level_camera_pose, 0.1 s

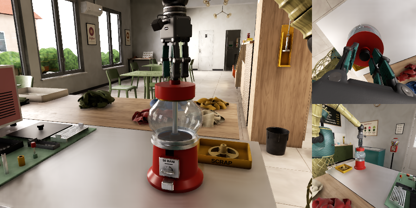R 55 65 671, 1 100 0, -48 0 88, 41. Base. Camera 415, 0 24 97, 100 2 0
R514516418501600500452500588041 B500500500

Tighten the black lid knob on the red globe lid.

R514516418500600500417500556041
